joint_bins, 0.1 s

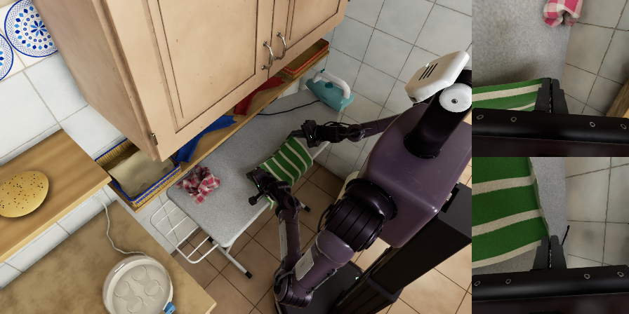R joints -1 55 -45 107 15 -30 -33, 508 -245 991, 81 10 -58, 58 -1 82, 2. L joints 4 27 -54 101 26 -38 -57, 511 57 991, 80 -17 -57, 58 -1 81, 2. Torso joints 945. Base. Camera 51 623 2140, 40 -42 -81, -74 -67 -2

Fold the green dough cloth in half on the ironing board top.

135 122 130 119 114 126 133 1 132 123 133 120 115 125 134 1 128 128 128 128
